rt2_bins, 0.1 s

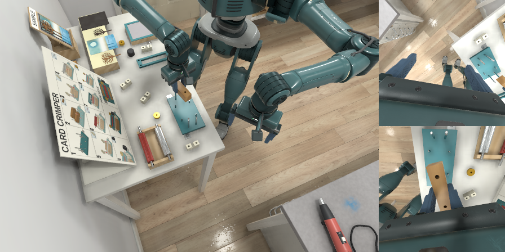R 425 7 139, 0 0 -100, 92 -40 0, 27. L 498 299 202, 0 0 -100, 0 -100 0, 110. Base. Camera 860 286 832, -40 -22 -89, -49 87 1

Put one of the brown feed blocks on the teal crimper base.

0 129 138 126 128 128 115 255 128 128 128 128 128 128 0 128 128 128
